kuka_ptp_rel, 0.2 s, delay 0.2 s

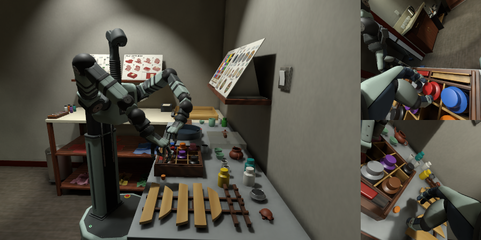R joints 145 33 5 109 9 -1 -41, 538 -291 906, 0 -1 -100, 97 24 0, 45, tips 13 10 104, 20 68 105, 6 69 106, -8 34 55. L joints 121 -8 29 75 -21 -40 -64, 491 -100 902, -2 0 -100, 17 98 0, 30, tips 12 -17 104, 20 -59 106, 5 -60 105, -8 -37 47. Torso joints 668. Base. Camera 968 -995 1282, -42 87 -25, 90 44 1

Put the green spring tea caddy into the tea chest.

R: PTP_REL {A1 -0.08, A2 0.15, A3 -0.09, A4 -0.12, A5 -0.11, A6 -0.07, A7 -0.16}
R: GRIP(46.0)
L: PTP_REL {A1 3.60, A2 6.20, A3 -3.41, A4 8.08, A5 1.25, A6 5.88, A7 0.33}
L: GRIP(48.3)
L: SET_index({index_x 0.0, index_y -1.3, index_z 0.0})
L: SET_middle({middle_x 0.0, middle_y -1.3, middle_z 0.0})
L: SET_ring({ring_x 0.0, ring_y 0.7, ring_z 1.9})
